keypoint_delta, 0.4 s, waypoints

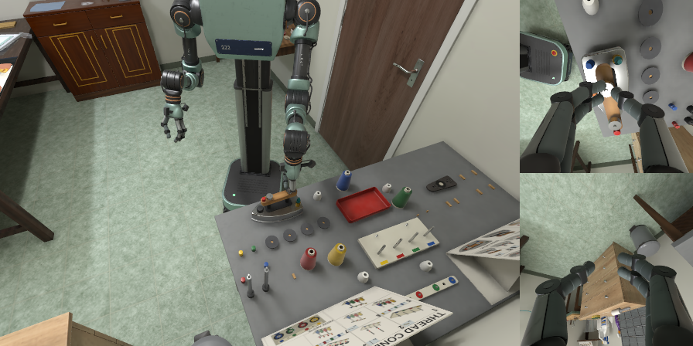R -376 754 852, -15 91 -38, 88 -5 -48, 32, tips 0 -25 145, 12 24 147, -12 24 147. L 109 794 609, 0 100 -1, 11 -1 -99, 7, tips 0 15 148, 12 -8 146, -12 -11 147. Base. Camera 942, 0 76 65, 100 0 0

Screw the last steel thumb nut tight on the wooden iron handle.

R500500499495500504503501500t500500500i500500500m500500500 L499503500500500506501500497t500497499i500499501m500496501 B500500500
